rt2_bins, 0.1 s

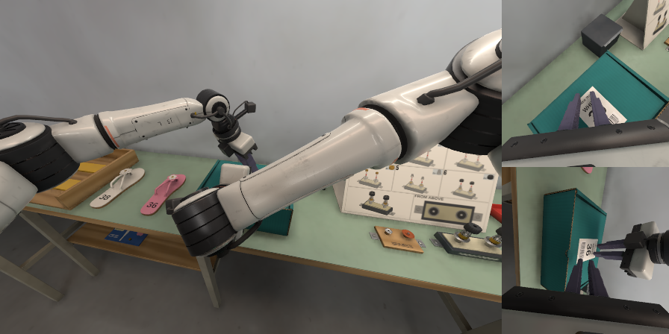R 495 36 165, 83 -11 -55, 54 -8 84, 14. L 629 33 138, 33 -32 -89, -70 -71 0, 24. Base. Head 4 34. Camera 159 6 468, 82 5 -57, 6 -100 0

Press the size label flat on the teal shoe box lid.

0 127 114 136 129 140 128 227 118 129 128 128 128 128 208 128 128 128 128 128
